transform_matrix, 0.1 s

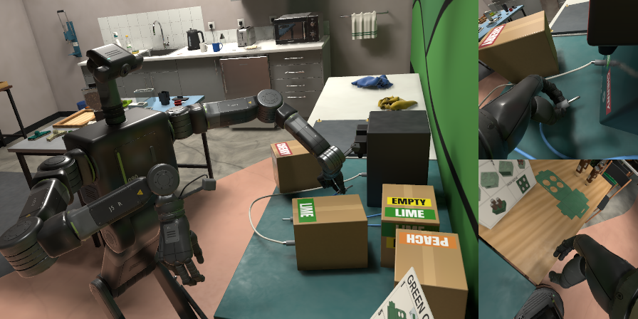R 486 -176 255, -2 34 -94, 55 -78 -30, 32, tips 15 23 124, 24 71 125, 7 70 125, -10 40 66, -21 39 59. L 437 572 69, 24 27 -93, 85 -52 7, 12, tips 16 -32 124, 23 -58 125, 7 -59 126, -10 -43 56, -22 -42 51. Base. Camera 1105 -634 857, -63 65 -42, 75 64 -13
right matrix: 0.832 0.555 -0.019 0.486 0.526 -0.777 0.344 -0.176 0.176 -0.296 -0.939 0.255; gripper: 0.032; thumb: 0.015 0.023 0.124; index: 0.024 0.071 0.125; middle: 0.007 0.070 0.125; ring: -0.010 0.040 0.066; little: -0.021 0.039 0.059
left matrix: 0.465 0.853 0.239 0.437 0.813 -0.518 0.267 0.572 0.351 0.070 -0.934 0.069; gripper: 0.012; thumb: 0.016 -0.032 0.124; index: 0.023 -0.058 0.125; middle: 0.007 -0.059 0.126; ring: -0.010 -0.043 0.056; little: -0.022 -0.042 0.051
base: 0.000 0.000 0.000

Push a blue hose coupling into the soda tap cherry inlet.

right matrix: 0.832 0.555 -0.018 0.486 0.526 -0.777 0.344 -0.176 0.177 -0.296 -0.939 0.255; index: 0.023 0.071 0.126; ring: -0.010 0.041 0.066; little: -0.021 0.039 0.060
left matrix: 0.605 0.763 0.228 0.435 0.719 -0.646 0.257 0.583 0.343 0.008 -0.939 0.068; gripper: 0.000; thumb: 0.017 -0.057 0.115; index: 0.021 -0.047 0.121; middle: 0.006 -0.046 0.119; ring: -0.011 -0.044 0.056; little: -0.022 -0.042 0.050
